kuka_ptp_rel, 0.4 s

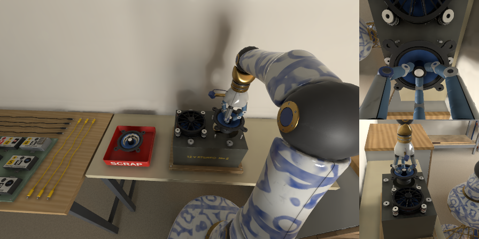R joints 15 12 13 97 -3 71 29, 481 -29 247, 0 0 -100, 86 -51 0, 25, tips 0 -20 146, 17 11 146, -18 11 146. Torso joints 487. Base. Camera 21 155 711, 69 4 -73, 5 -100 0

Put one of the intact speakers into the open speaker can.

PTP_REL {A1 -0.41, A2 0.92, A3 0.00, A4 0.98, A5 -0.81, A6 -1.37, A7 0.23}
GRIP(9.9)
